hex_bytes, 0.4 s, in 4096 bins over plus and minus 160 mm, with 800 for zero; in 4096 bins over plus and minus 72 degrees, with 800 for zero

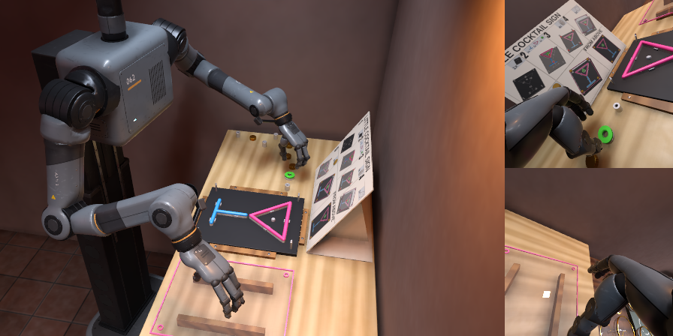R -70 836 677, 1 100 1, 80 0 -60, 96, tips 17 -13 122, 29 106 123, 6 107 125, -18 107 121. L 149 932 1320, -1 100 0, -76 0 65, 45, tips 17 -16 124, 26 -77 125, 6 -77 125, -13 -40 67. Base. Camera 1006, 1 59 81, 100 -1 0

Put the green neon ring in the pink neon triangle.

80080080080080080000080080080080080080080080080080080080080084298A80080080087D800800800800800800800800800800800800800800800
